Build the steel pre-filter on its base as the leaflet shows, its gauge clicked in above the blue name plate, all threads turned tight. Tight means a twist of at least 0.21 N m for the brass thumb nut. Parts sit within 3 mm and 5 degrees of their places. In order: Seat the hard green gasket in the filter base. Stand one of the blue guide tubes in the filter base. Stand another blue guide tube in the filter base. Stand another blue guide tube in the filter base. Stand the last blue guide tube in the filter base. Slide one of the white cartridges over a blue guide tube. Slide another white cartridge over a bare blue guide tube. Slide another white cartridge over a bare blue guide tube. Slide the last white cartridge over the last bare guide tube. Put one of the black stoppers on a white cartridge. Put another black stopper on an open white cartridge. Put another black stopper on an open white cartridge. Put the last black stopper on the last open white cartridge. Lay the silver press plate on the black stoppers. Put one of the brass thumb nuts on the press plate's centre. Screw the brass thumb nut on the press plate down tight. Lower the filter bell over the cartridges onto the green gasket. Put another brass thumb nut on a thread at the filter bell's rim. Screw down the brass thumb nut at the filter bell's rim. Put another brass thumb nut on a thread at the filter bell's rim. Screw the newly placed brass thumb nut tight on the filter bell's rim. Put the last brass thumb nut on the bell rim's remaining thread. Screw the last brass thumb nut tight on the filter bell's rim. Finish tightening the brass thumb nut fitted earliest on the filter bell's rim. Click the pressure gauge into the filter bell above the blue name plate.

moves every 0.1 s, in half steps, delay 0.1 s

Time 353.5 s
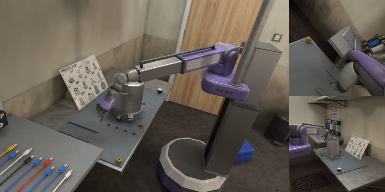C529 R466671477478597508467501405024t515518622i515577623m506537587r491531578l482532570e503615515

R570538387505508515500
R572542393505506515500
R575552398505502515500
R576558405504500514500
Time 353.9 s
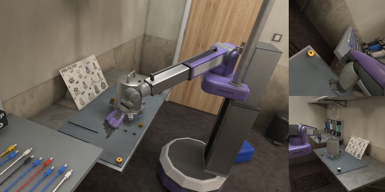C529 R479679455469594513463501407024t515518622i515577623m506537587r491531578l482532570e519623494

R573572419504496514500
R564580436503494512500
R543574463
R521558484501496502500
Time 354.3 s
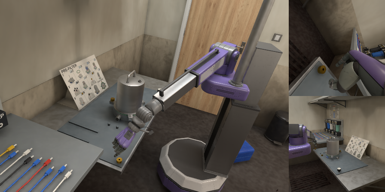C529 R492694440461591515465500406024t515518622i515577623m506537587r491531578l482532570e534636478

R507532497
hold
hold
hold
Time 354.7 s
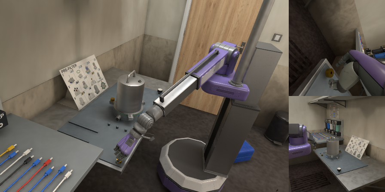C529 R494700439461591515466500406024t515518622i515577623m506537587r491531578l482532570e536643476

hold
hold
R498496501
R496496502
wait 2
